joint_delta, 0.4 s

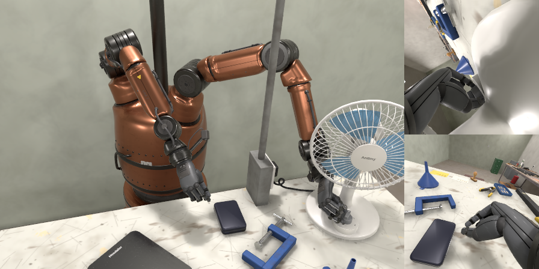R joints -52 73 1 74 -73 3 106, 386 415 104, -23 50 -83, 90 43 1, 0, tips 13 31 105, 13 48 106, 5 37 62, -8 34 56. L joints 94 40 16 95 -59 -39 -59, 222 762 47, 14 87 -48, -98 20 8, 13, tips 14 -21 104, 14 -58 105, 5 -37 54, -8 -34 49. Torso joints 80. Camera 1013 728 754, -75 -39 -54, -47 88 1

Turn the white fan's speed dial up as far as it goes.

R496502494499501497504501t500500500i500500500m500500499r500500500 L534526516442307473610501t500503500i500498500m500500501r500501500 T502
